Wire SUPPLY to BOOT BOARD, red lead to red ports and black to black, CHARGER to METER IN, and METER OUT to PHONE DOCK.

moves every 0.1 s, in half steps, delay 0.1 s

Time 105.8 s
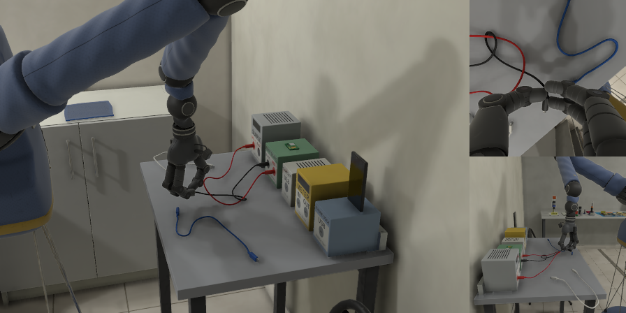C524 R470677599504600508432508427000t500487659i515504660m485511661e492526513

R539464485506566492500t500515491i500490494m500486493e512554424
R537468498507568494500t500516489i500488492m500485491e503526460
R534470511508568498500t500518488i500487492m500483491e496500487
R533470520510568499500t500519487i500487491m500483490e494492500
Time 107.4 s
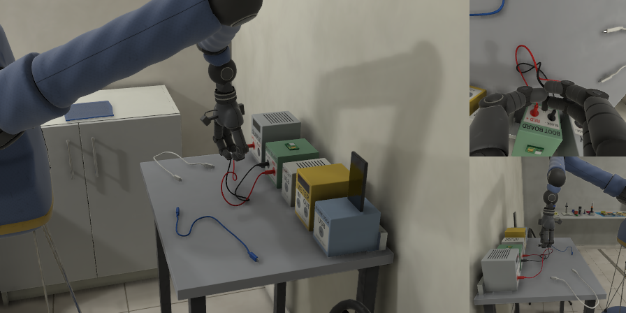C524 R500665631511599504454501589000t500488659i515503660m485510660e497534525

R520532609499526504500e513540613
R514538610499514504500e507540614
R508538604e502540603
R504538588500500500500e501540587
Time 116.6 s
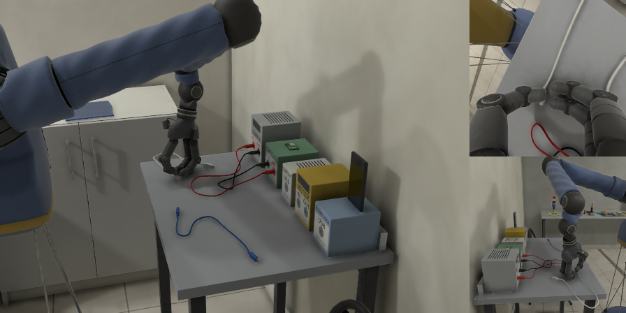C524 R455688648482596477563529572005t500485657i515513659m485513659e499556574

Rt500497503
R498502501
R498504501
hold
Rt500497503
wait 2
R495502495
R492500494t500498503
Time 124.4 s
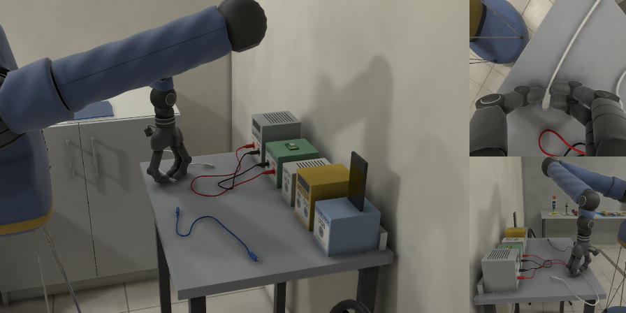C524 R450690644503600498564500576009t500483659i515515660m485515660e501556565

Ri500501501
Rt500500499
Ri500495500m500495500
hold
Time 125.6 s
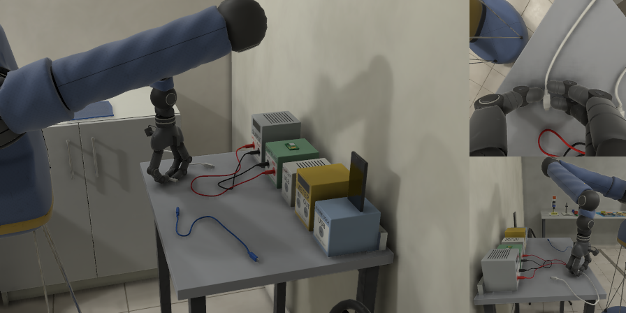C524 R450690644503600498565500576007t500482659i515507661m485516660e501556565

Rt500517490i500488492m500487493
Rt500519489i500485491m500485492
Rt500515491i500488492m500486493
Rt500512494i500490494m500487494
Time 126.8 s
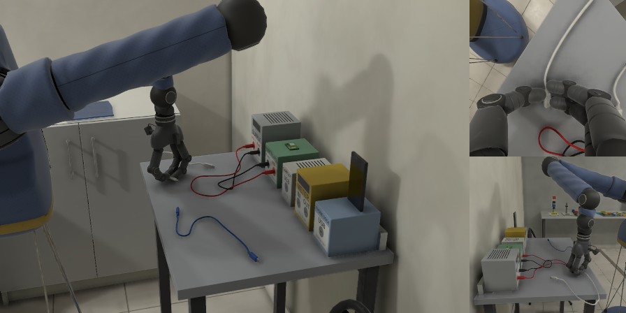C524 R450688643503600498563500578002t500486658i515507661m485514661e501555564

R510458475496466495500t500504498i500495497
R521446463497466490500m500495497
R536436444497476482500t500505498
R554436433501484475500i500494497m500494497e483430432
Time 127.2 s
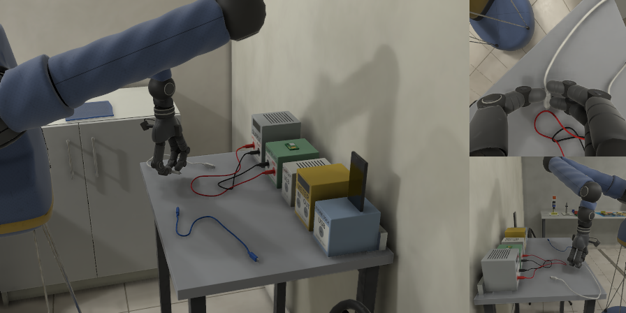C524 R453680638507600497545499590002t500486658i515507661m485514661e500547559

R566446430507480473500t500506498i500494496e487444408
R571462433510474476500t500506497i500493496e490456389
R570474439512470482500m500493496e495478371
R569482448513470488500t500507497m500492496e503506352
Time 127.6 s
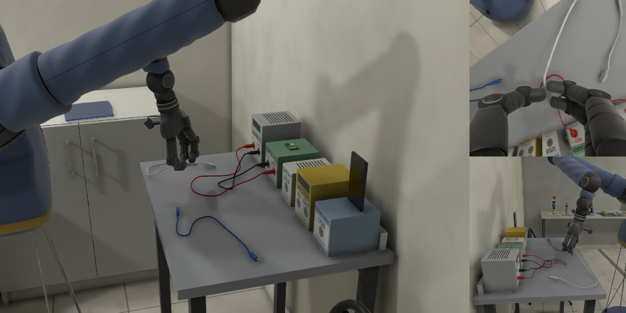C524 R467669624524597505529488595002t500486658i515506661m485514661e497534540

R562490456515470494500t500507496i500492495e505536339
R558496463516472498500t500508496
R555498468515474500500i500491495m500491495
R554502470515476502500
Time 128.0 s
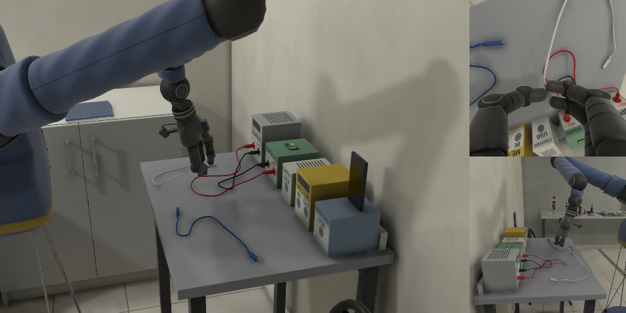C524 R481666614526594521507477597001t500487658i515506661m485514661e497539507

R553504475516476506500
R553504475517474508500t500509495i500491494m500490494
R560508475519472509500t500508496m500491495e464578361
R570512476524472512500e458582372
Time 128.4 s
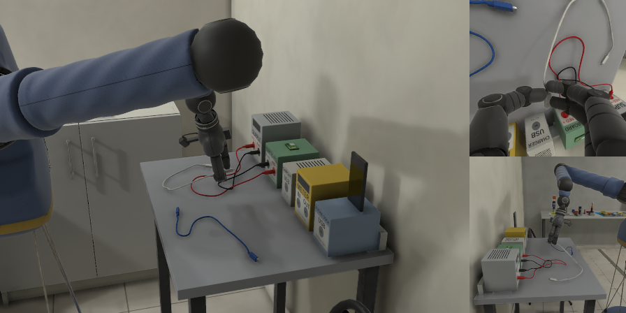C524 R493667608518592535490466594001t500487658i515506661m485514661e494554477

R581518480526472518500t500511494i500489493m500488494e463580396
R593526483526472520500e475578426
R593532493524478518500t500512493m500488493e493562467
R584532504516486514500i500488493m500487493
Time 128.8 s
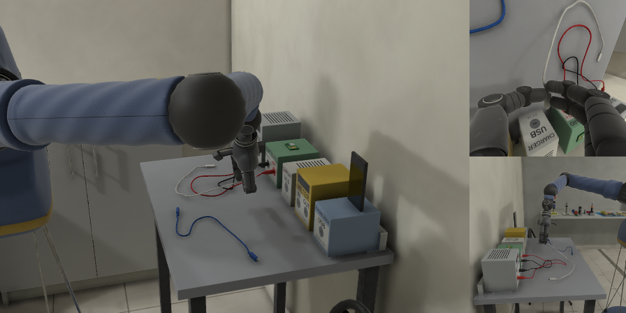C524 R510671604498585552477449583001t500487658i515506661m485514661e487569457

R565528511509492510500t500513492i500488492m500487492
R544520515t500511494i500490493m500488493
R524512510t500508496i500492495m500490495
R510502506500502500500
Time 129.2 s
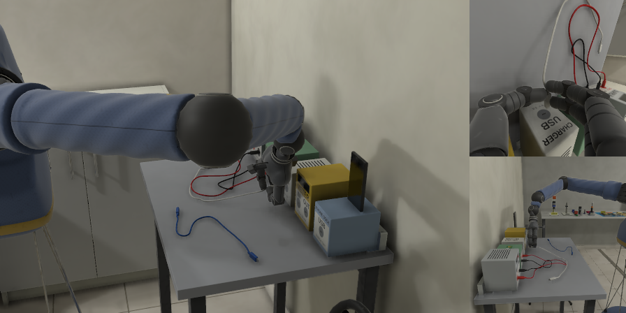C524 R524678605487580558476441577000t500487658i515505661m485514661e490576460

hold
hold
hold
hold
hold
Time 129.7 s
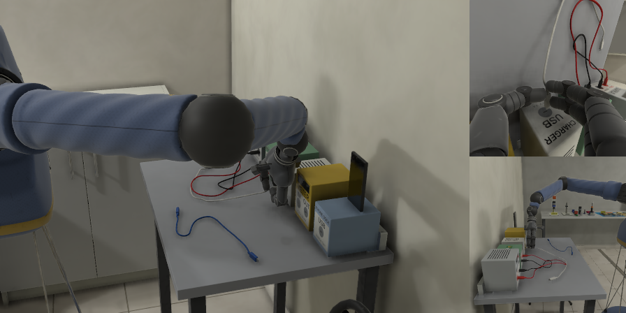C524 R526679606487580558476441577001t500487658i515505661m485514662e491576460

hold
R496496501
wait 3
R501496502503506503500
R502496501506512507500
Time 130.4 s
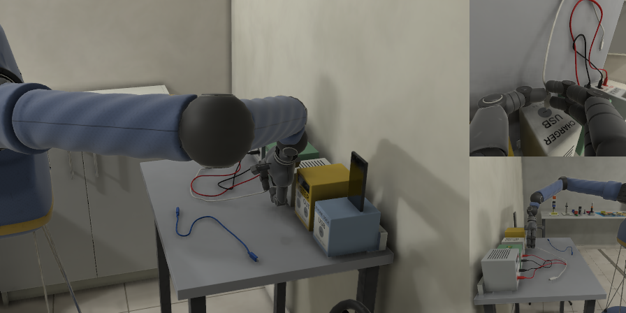C524 R526678606487580558477440577001t500487658i515505661m485514662e491576460

R504498501508512506500
R504500501508510506500
R505498503505506503500
R505498503
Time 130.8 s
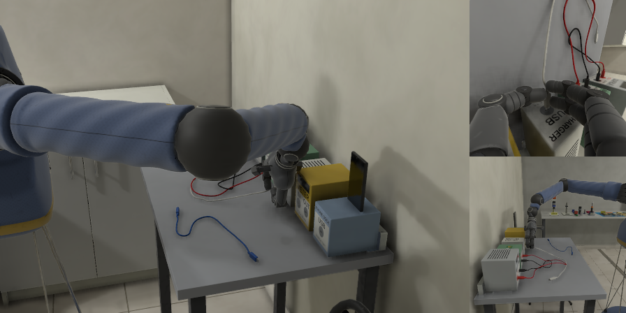C524 R527679606488576563486436575000t500487658i515505661m485514662e489580457

R504498505e503498503
R504500505e504498505
R505498505t500511494i500490494m500489494
R507498502t500513493i500488492m500488493
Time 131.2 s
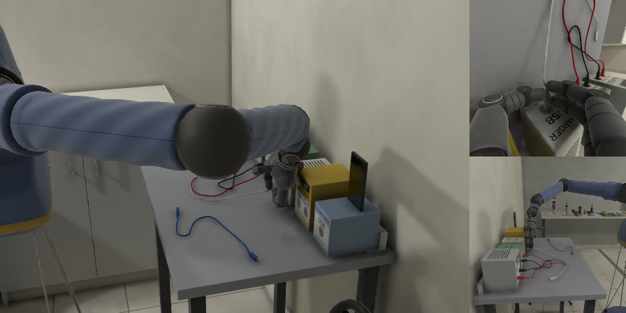C524 R528679607488576564486435575001t500486658i515506662m485513662e490579458

Rt500515491i500486491m500486492
Rt500516490i500485490m500485491
R502496501t500518489i500483489m500483490
Rt500519488i500483488m500482489
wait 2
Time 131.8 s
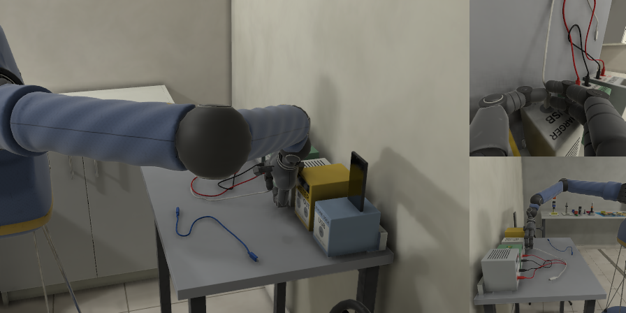C524 R528679607488576564486435575000t500487659i515505662m485514662e490580458

R505496503
R507494502
R509494504
R509496504
R509494504
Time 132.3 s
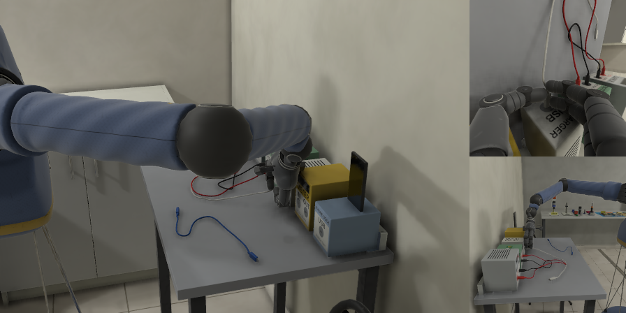C524 R529679607488576564486435575000t500487659i515505662m485514662e490580458

hold
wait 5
Rt500516489i500486490m500484490
R505494503500502500500t500505495i500499495m500494494
R503494503t500493500i500513498m500506498
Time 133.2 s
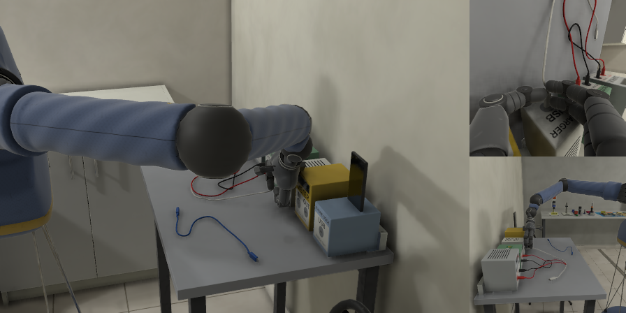C524 R529679607488576564486435575000t500487659i515505662m485514662e490580458

R501494502t500488502i500517499m500510498
R498494501t500487503i500517500m500511499
R492496500t500492500i500509500m500510500
Rt500498499i500503500m500507501
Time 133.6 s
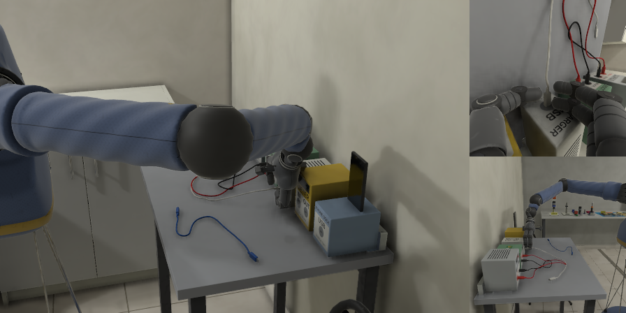C524 R530679607489576564487435575021t500477660i515521660m485520659e490580458

Rm500502501
Rm500499501
Rm500497500
R498496499
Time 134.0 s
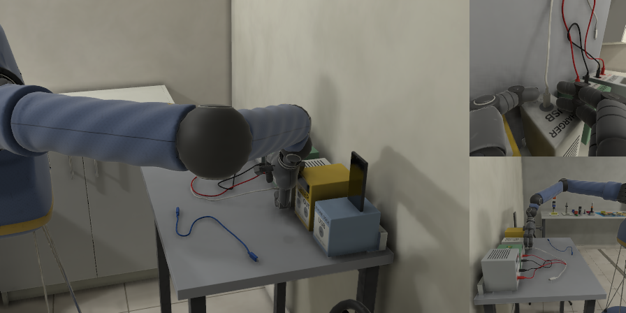C524 R529679607489576564487435575028t500475659i515524660m485525660e490580458

R496490495
R495484491
R495478483
R493472481499500498500
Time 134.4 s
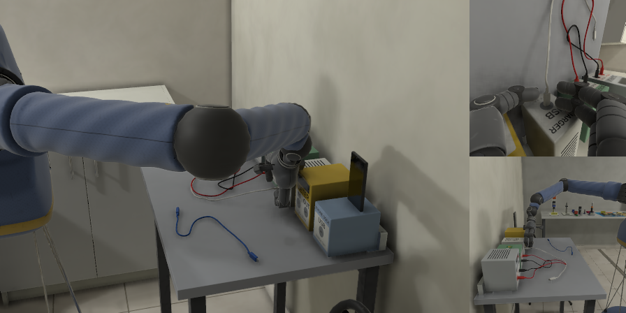C524 R529677606489576564487435575027t500475659i515524660m485524660e489579457

R480472495493502491500
R462478519487502483500e504466513
R450486543476500473500e524450549
R443488557468498467500e539438589
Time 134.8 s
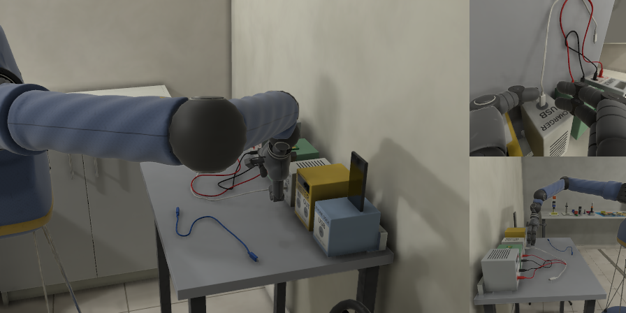C524 R524672606496581559482441579026t500475659i515524660m485523660e487575455

R444494561466496468500e548456607
R448498558467494472500e551478617
R450498558468492476500e549472632
R451498557469492479500
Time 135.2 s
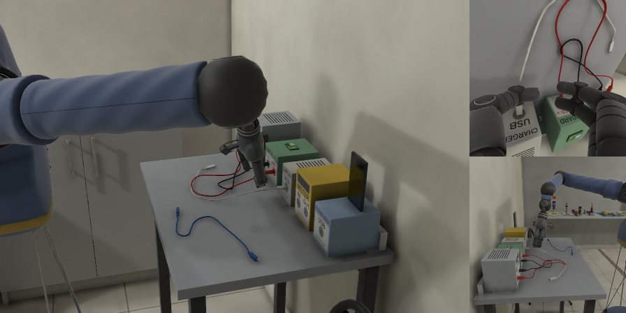C524 R513672618513591539469466589026t500475659i515524660m485523660e497566476

R452498559470492481500
R451500561471490485500
R449502564471488492500e513454660
R448504566472486495500e503460661
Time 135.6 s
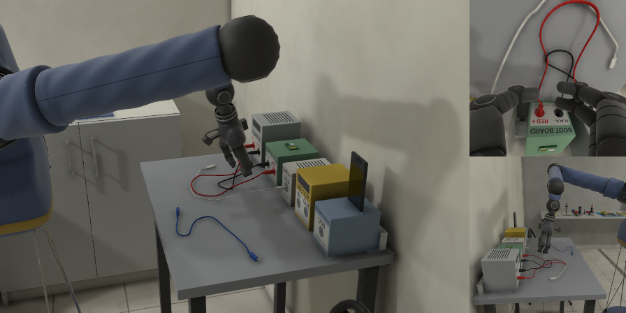C524 R503673630522595521460489591026t500475659i515524660m485523660e504556508

R442504574473482499500e496472659
R435508580472480506500e491486656
R432512585477480513500e489502642
R435516587483480519500e482498623
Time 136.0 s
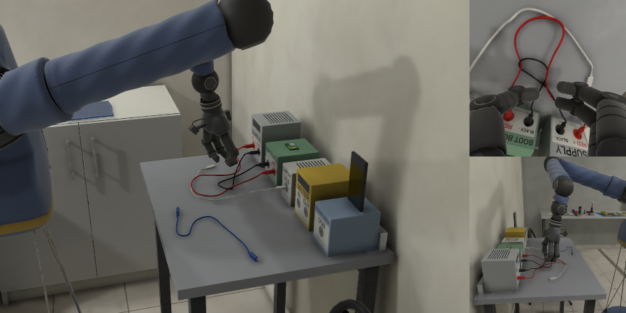C524 R491675645519598505448506585026t500475659i515524660m485523660e503548542

R442518576490482524500e479488595
R453518563496486522500e487504566
R466520543500490516500e501524533
R480522526503496512500e508532512
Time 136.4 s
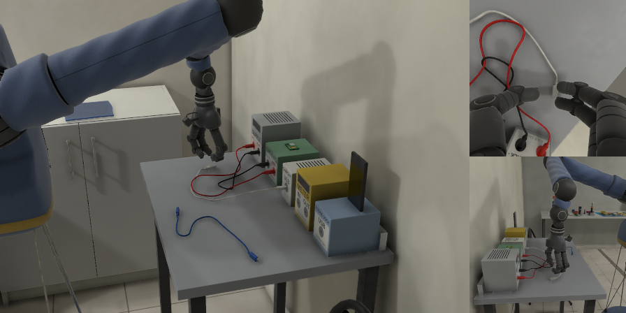C524 R479679660504600499437504578026t500475659i515524660m485523660e499547563

R491512513
hold
hold
hold
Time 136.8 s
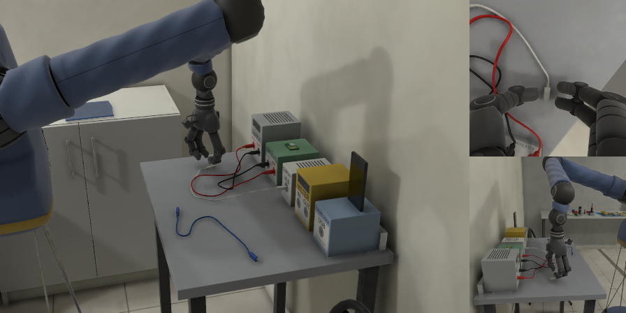C524 R478682662501600500437500577026t500475659i515524660m485523660e500551565

hold
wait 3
R498498499
hold
R498498501
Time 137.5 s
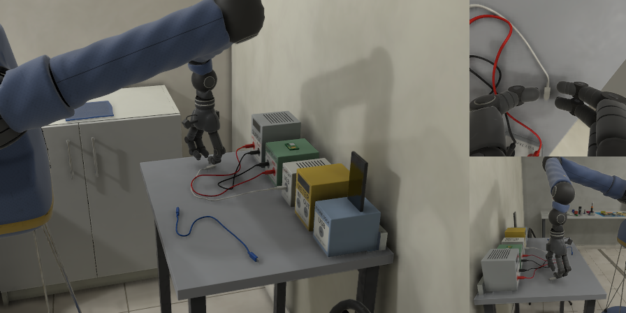C524 R478682662501600500437500577026t500475659i515524660m485523660e500551565

hold
Rt500503500i500497500m500497500
R498506501502502499500t500503498i500497499m500497499
R498516499503504497500t500502500i500498500m500498500
R498522499503504495500t500504498i500497499m500496499
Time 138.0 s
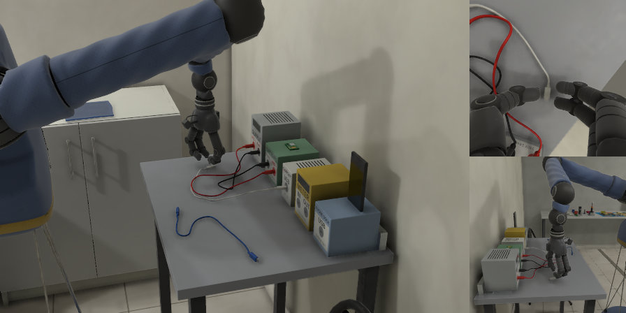C524 R478682662501600501437500578022t500477658i515522660m485521660e500551565

R498520501505504495500t500501501i500499501m500500501
R496520501t500503499i500497499m500497499
R498520501501502498500t500499501i500500501m500501501
R498516501m500501500
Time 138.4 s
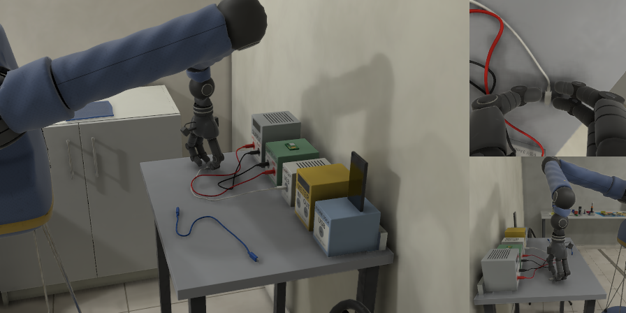C524 R478687662504600503439500579018t500479658i515520660m485519660e501555564

R498512501
hold
hold
Ri500501501
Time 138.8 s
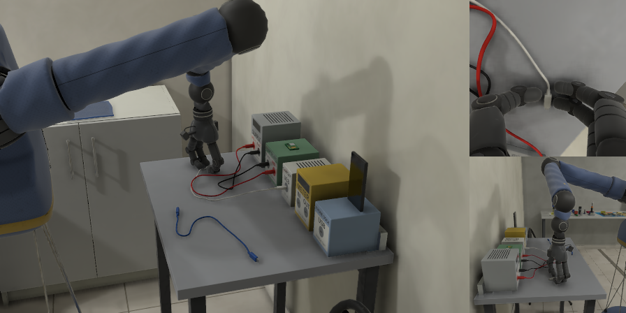C524 R478690662504600503440500580019t500478658i515520659m485520660e502557565

hold
Ri500502501
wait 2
Rt500505500i500496501m500495500
hold
Rm500495500
Rt500503500i500496501m500495500
Rt500503500i500496501m500495500
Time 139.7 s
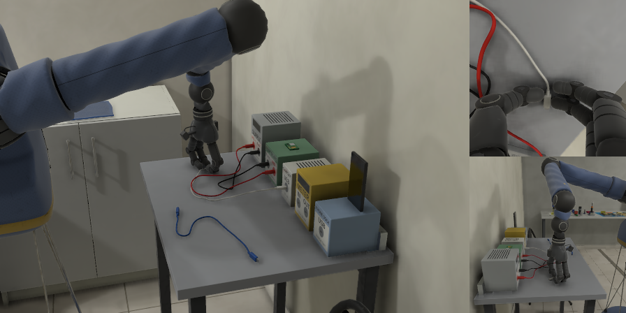C524 R478690662504600503440500580011t500483658i515517659m485516660e502557565

Rt500498500i500496501m500501500
Ri500495501
Ri500495500
Ri500495500
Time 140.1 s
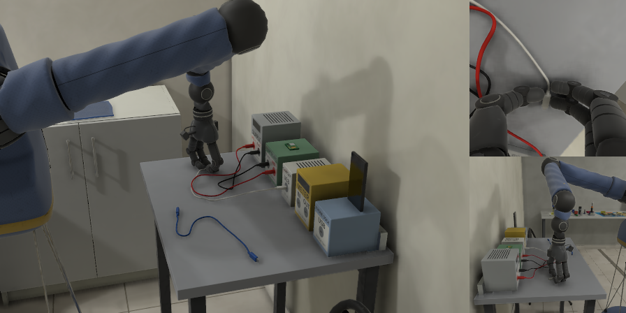C524 R478690662504600503440500580009t500482659i515513660m485515660e502557565

Ri500495500
hold
Ri500496501
Ri500496501
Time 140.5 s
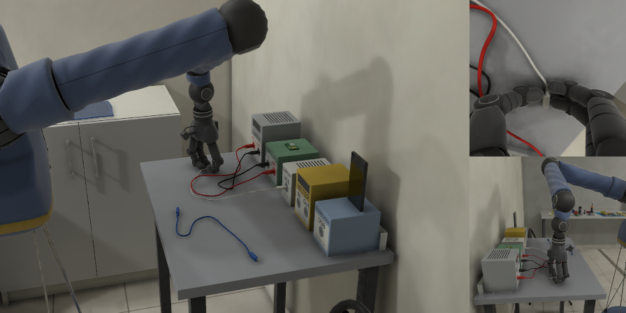C524 R478690662504600503440500580008t500482658i515508659m485516660e502557565

Ri500496501
Rt500504499i500499499m500497499
Rt500511495i500494496m500491496
Rt500517490i500489492m500486492
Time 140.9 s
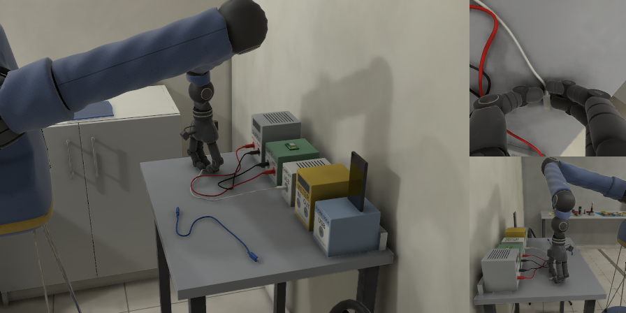C524 R478690662504600503440500580006t500482658i515505660m485516660e502557565

Rt500518489i500486491m500484491
Rt500515491i500487492
Rt500514492i500488493m500485492
Rt500512494i500490495m500486494
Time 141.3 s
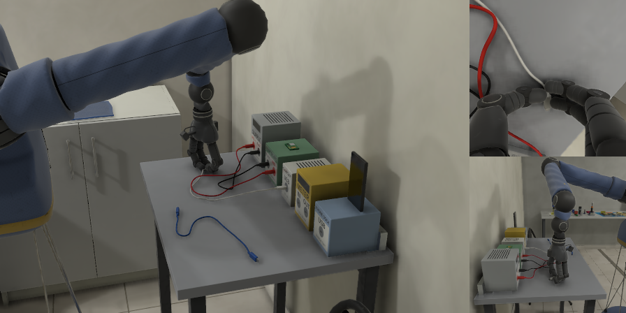C524 R478690662504600504440500580000t500487656i515504659m485515660e502557565

Rt500510495i500491495m500488495
Rt500508496i500493496m500490495
R498498501t500506498i500494497m500491496
R498490501t500504499i500496498m500493497
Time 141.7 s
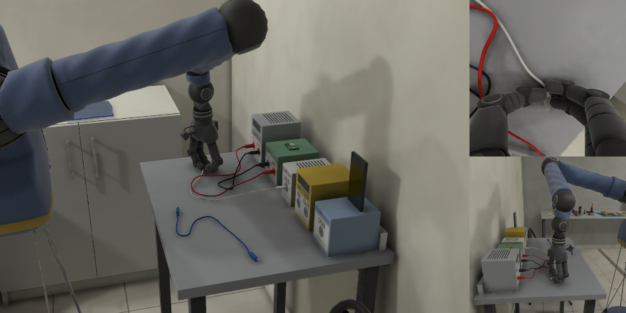C524 R478690662504600504440500580000t500487657i515504659m485515660e502557565

R491482496t500502500i500498499m500495498
R476480488t500502500e496484495
R456478477499500498500t500503499
R437472461498500494500i500497498m500495498
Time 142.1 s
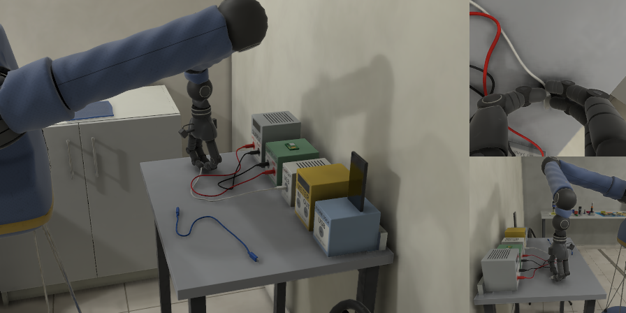C524 R476687661504600503440500580001t500486658i515505660m485514660e501554564

R429464445498500492500t500504498i500496498
R432458426496500487500e487452483
R446458409499504482500t500505497i500495497m500494497e484444473
R466458399503506481500e487446454
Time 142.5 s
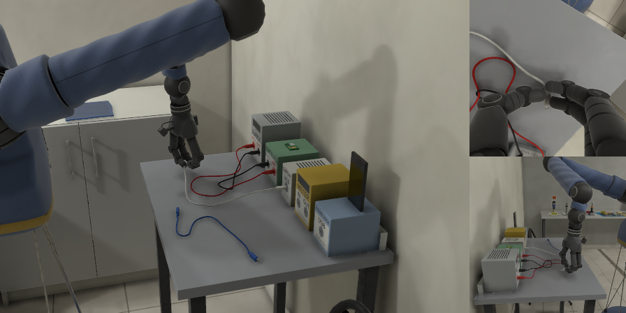C524 R463681649511599503440504580001t500486658i515504660m485514661e499547561

R490460391507510481500t500506497i500495497m500493497e496456424
R513464389512512484500e501468392
R527472397515512487500t500507496i500494496m500492496e502472373
R536478413517510493500t500508496e498482359
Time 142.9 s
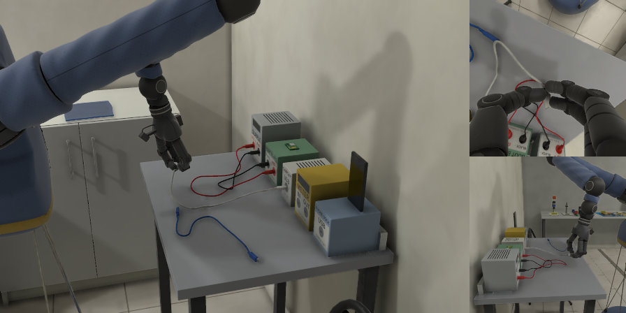C524 R461672626525597508446507584000t500486658i515504660m485514661e497536546

R539482425516508498500i500493496m500492496e499504347
R540488435515508502500t500508496e501528338
R540490443514508506500e496542335
R542492449514506506500m500491495e488550335
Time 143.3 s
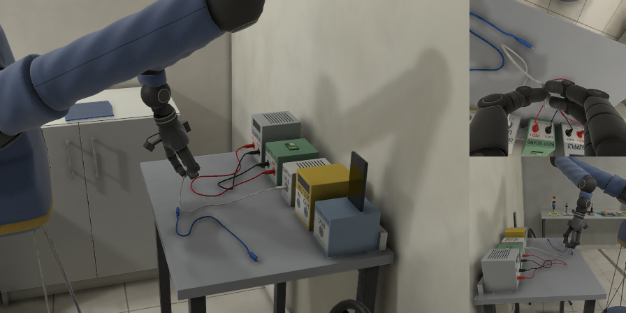C524 R469669610528594519452497588000t500486658i515504660m485513661e497536515

R543494453514506506500e480558337
R544494455515506508500e470562340
R545494459515504510500e461566345
R545496461516504512500e454566357
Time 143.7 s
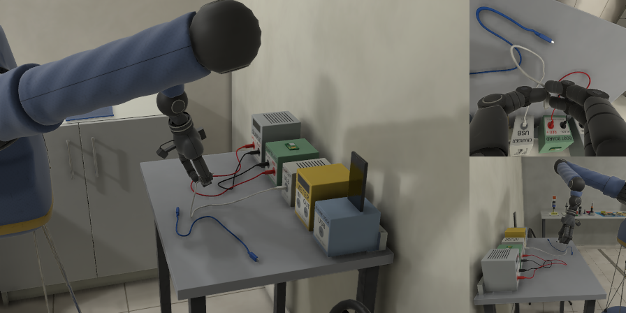C524 R479668599523593527457485589000t500486658i515504660m485513661e493547482

R551498461514504515500e449568362
R564500460517504518500e441572369
R573504457519504522500e439576378
R585508456520504526500e444566401
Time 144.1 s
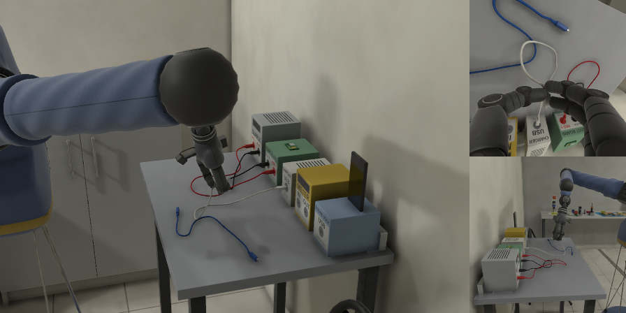C524 R491668591514592538462470587000t500486658i515504660m485513661e483560454

R598512458520502528500e457560429
R607520468518502526500e483548467
R609526480515500523500e506532500
R598530496509500516500t500509495i500492495
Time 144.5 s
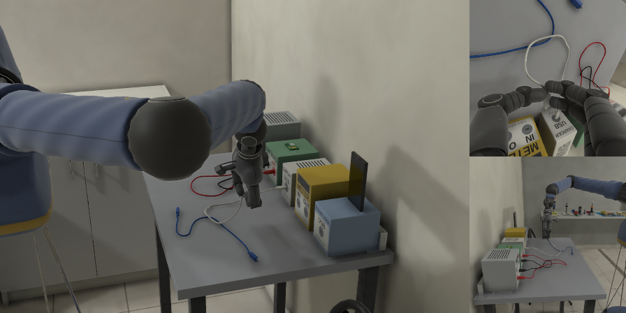C524 R511671582497587550471451583000t500486658i515504660m485513661e475571440

R583528508505500509500t500510495m500490495
R560522513t500509495m500491495
R539514512500500500500t500510494i500491494m500489494
R519506507t500511494
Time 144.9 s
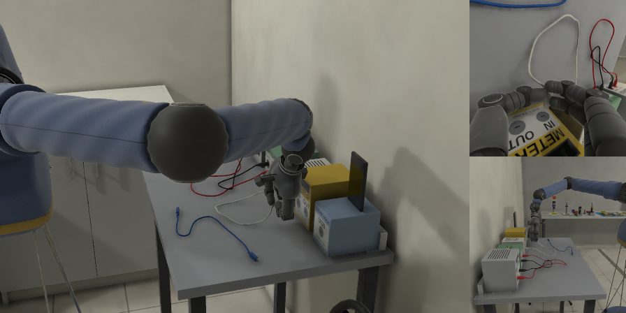C524 R529677582488584553475445580000t500487658i515504660m485513661e481575446

Rt500509495i500492495m500491495
hold
hold
R499496502
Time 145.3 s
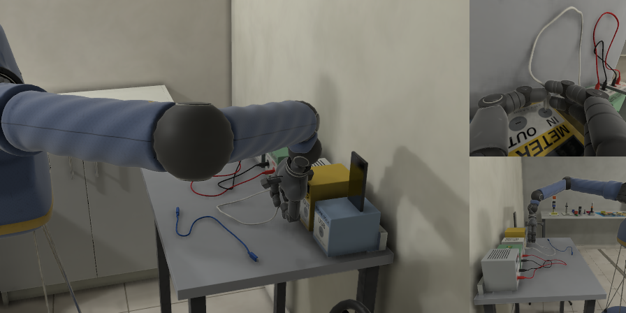C524 R532678583488584553475445580000t500487658i515504661m485513661e482575448

hold
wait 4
R496496501
hold
hold
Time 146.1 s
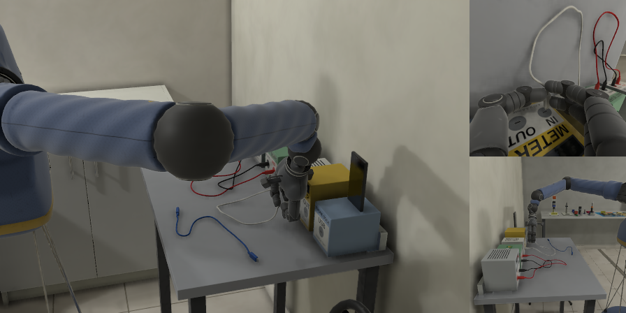C524 R532678583488584553475445580000t500487658i515504661m485513661e482575448

hold
R501498502500504500500
R503498503502508499500
R503498503502510499500
R502498501502508499500e496502495
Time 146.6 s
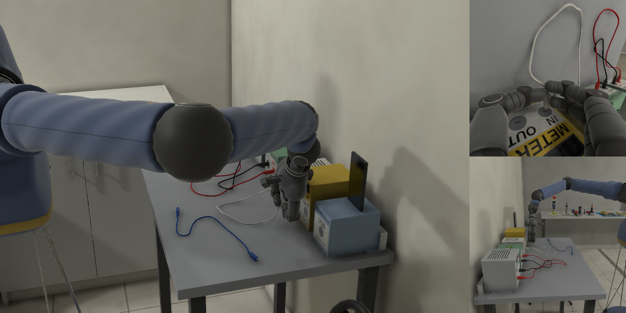C524 R532678584490583554478445581000t500487658i515504661m485513661e482576447

R505498503
R505498505501502498500
R504500505
R503500503
